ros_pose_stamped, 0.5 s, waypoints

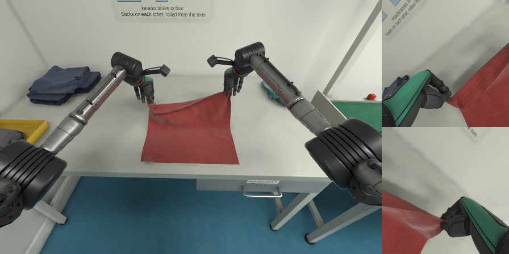R 726 -149 942, 0 0 -100, 100 1 0, 0, tips 15 43 124, 22 52 126, 3 50 126, -13 47 122, -27 48 109. L 700 162 924, 0 0 -100, -100 0 0, 0, tips 15 -48 123, 22 -51 126, 8 -52 128, -12 -47 122, -28 -49 110. Base. Head 0 38. Camera 131 0 1324, 72 0 -69, 0 -100 0
right_pose: {position: {x: 0.7259, y: -0.1494, z: 0.9416}, orientation: {x: -0.702, y: -0.712, z: 0.000, w: 0.001}}
right_gripper: {position: 0.0000}
right_thumb: {thumb_x: 0.0149, thumb_y: 0.0433, thumb_z: 0.1236}
right_index: {index_x: 0.0222, index_y: 0.0525, index_z: 0.1263}
right_middle: {middle_x: 0.0031, middle_y: 0.0499, middle_z: 0.1262}
right_ring: {ring_x: -0.0126, ring_y: 0.0466, ring_z: 0.1219}
right_little: {little_x: -0.0271, little_y: 0.0484, little_z: 0.1091}
left_pose: {position: {x: 0.7002, y: 0.1616, z: 0.9243}, orientation: {x: -0.708, y: 0.707, z: -0.002, w: 0.001}}
left_gripper: {position: 0.0000}
left_thumb: {thumb_x: 0.0147, thumb_y: -0.0475, thumb_z: 0.1228}
left_index: {index_x: 0.0217, index_y: -0.0507, index_z: 0.1257}
left_middle: {middle_x: 0.0076, middle_y: -0.0523, middle_z: 0.1275}
left_ring: {ring_x: -0.0121, ring_y: -0.0467, ring_z: 0.1220}
left_little: {little_x: -0.0278, little_y: -0.0489, little_z: 0.1096}
base: {forward: 0.0000, left: 0.0000, turn_left: 0.000}
head: {pan: -0.001, tilt: 0.661}

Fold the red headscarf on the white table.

right_pose: {position: {x: 0.7175, y: -0.1501, z: 0.9417}, orientation: {x: -0.702, y: -0.712, z: 0.000, w: 0.001}}
right_thumb: {thumb_x: 0.0195, thumb_y: 0.0733, thumb_z: 0.1073}
right_index: {index_x: 0.0193, index_y: 0.0311, index_z: 0.1166}
right_middle: {middle_x: 0.0049, middle_y: 0.0383, middle_z: 0.1198}
right_little: {little_x: -0.0270, little_y: 0.0484, little_z: 0.1091}
left_pose: {position: {x: 0.6920, y: 0.1617, z: 0.9241}, orientation: {x: -0.708, y: 0.706, z: -0.002, w: 0.001}}
left_thumb: {thumb_x: 0.0194, thumb_y: -0.0746, thumb_z: 0.1077}
left_index: {index_x: 0.0188, index_y: -0.0319, index_z: 0.1167}
left_middle: {middle_x: 0.0048, middle_y: -0.0398, middle_z: 0.1204}
left_ring: {ring_x: -0.0120, ring_y: -0.0475, ring_z: 0.1220}
left_little: {little_x: -0.0278, little_y: -0.0497, little_z: 0.1096}
base: {forward: 0.0066, left: 0.0000, turn_left: 0.000}
